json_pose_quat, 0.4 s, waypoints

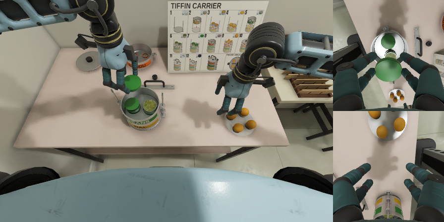R 363 -199 160, 0 0 -100, -100 8 0, 65, tips 19 -41 131, 19 41 131, -19 41 131, -19 -41 131. L 393 124 241, 0 1 -100, 97 -25 0, 42, tips 18 29 131, 19 -29 131, -19 -34 131, -19 34 132. Base. Head 0 63. Camera 116 -1 575, 45 0 -89, 0 -100 0
{"right": {"position": [0.363, -0.199, 0.160], "rotation": [0.000, -0.677, 0.736, 0.000], "gripper": 0.065, "thumb": [0.019, -0.041, 0.131], "index": [0.019, 0.041, 0.131], "middle": [-0.019, 0.041, 0.131], "ring": [-0.019, -0.041, 0.131]}, "left": {"position": [0.393, 0.124, 0.241], "rotation": [0.004, -0.789, -0.614, -0.004], "gripper": 0.042, "thumb": [0.018, 0.029, 0.131], "index": [0.019, -0.029, 0.131], "middle": [-0.019, -0.034, 0.131], "ring": [-0.019, 0.034, 0.132]}, "base": [0.000, 0.000, 0.000], "head": [0.000, 1.098]}

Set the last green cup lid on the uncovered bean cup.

{"right": {"gripper": 0.066, "index": [0.019, 0.042, 0.131]}, "left": {"position": [0.390, 0.084, 0.156], "rotation": [-0.002, -0.743, -0.669, 0.002], "gripper": 0.043, "middle": [-0.019, 0.001, 0.119], "ring": [-0.019, -0.001, 0.119]}, "head": [-0.001, 1.095]}
